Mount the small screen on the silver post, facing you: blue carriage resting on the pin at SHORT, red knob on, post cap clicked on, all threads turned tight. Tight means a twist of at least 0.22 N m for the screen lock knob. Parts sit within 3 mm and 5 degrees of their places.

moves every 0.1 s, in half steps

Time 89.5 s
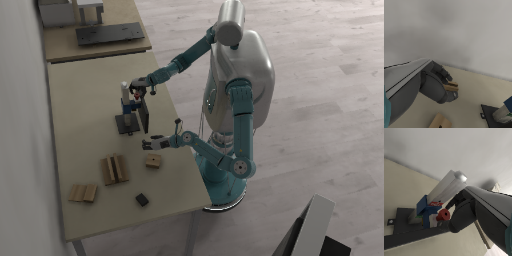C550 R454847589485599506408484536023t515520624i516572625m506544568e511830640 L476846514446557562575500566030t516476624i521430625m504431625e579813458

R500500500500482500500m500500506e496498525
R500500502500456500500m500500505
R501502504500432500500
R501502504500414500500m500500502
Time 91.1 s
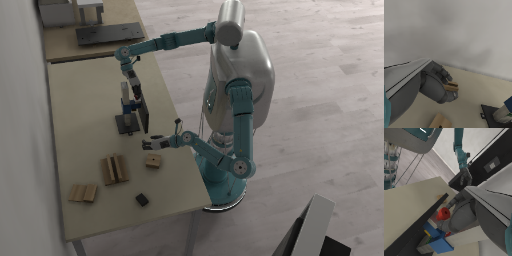C550 R453847590509599486552483416024t515520624i515574625m506544574e493805655 L476846514445557561575500566030t516476624i521430625m504431625e579813458

R500500498502452500500t500505500i500495500
hold
Ri500495500
Rt500504500i500495500
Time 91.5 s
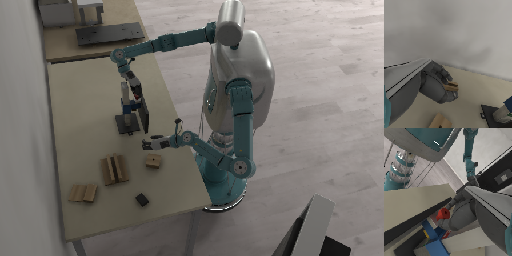C550 R453847590511599488564484425017t515525624i515569625m506544574e490801645 L476846514446557561575500566030t516476624i521430625m504431625e579813458

R500502500500504500500t500504500i500498500
Ri501500500
R500500502500518500500t501510498i502488497m500500499
R500500502500540502500t502520493i504476492m500500497
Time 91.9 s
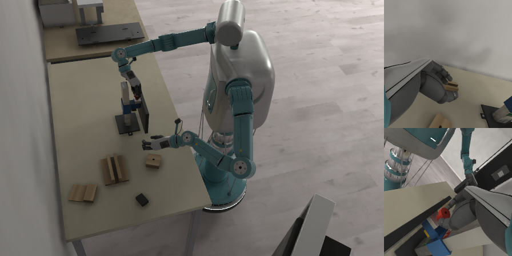C550 R453847590509599487556484419013t515527624i516568625m506544573e491802648 L476846514446557562575500566030t516476624i521430625m504431625e579813458

R500502502500566502500t503525491i504472490
R502500502500586500500t503523492i503475491m500500497
R503500504500594498500i502475491m500500497
R502502502498598500500m500500497
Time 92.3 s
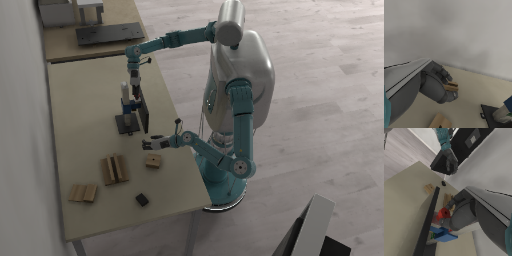C550 R453847590500599486498486401012t514528624i517566625m506544569e500811667 L476846514446557562575500566030t516476624i521430625m504431625e579813458

R502502502498598500500t505522493i502477492m500500497
R504502499498594500500t505521494i501479493m500500497
R504502497500592500500t505519495i501481494m500500497
R504502497500594500500t505518495i501482495m500500497
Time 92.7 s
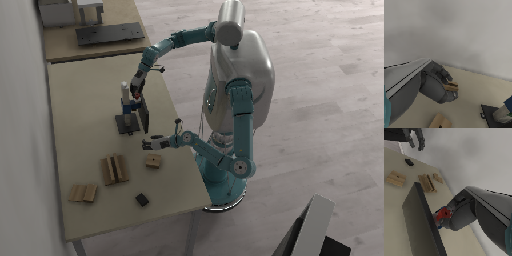C550 R454847590490599489435486426012t515527624i516566625m506544565e508816676 L476846514446557562575500566030t516476624i521430625m504431625e579813458

R501502496498598502500t504516495i501483495m500500497
R499500496498600502500t504515496i501485496m500501498
R499500496500600500500t504514496i502487496
R499502496500598500500t503513497i502488497
